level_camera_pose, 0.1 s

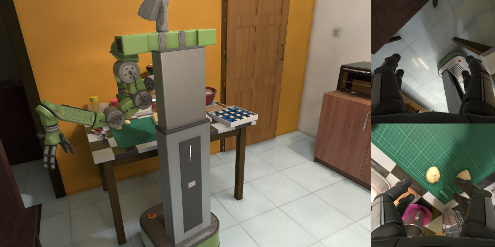R -491 648 1838, 0 100 0, -30 0 -96, 85, tips 19 -51 147, 18 50 147, -18 50 147, -18 -50 147. L -644 616 1091, 0 100 0, 21 0 98, 126, tips 18 74 147, 18 -74 147, -18 -74 147, -18 74 147. Base. Camera 754, -2 39 92, 100 4 0
R377662710500600500470500404085t500500500i500500500m500500500r500500500 L339654523500600500521500598126t500500500i500500500m500500500r500500500 B500500500

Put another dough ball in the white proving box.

hold
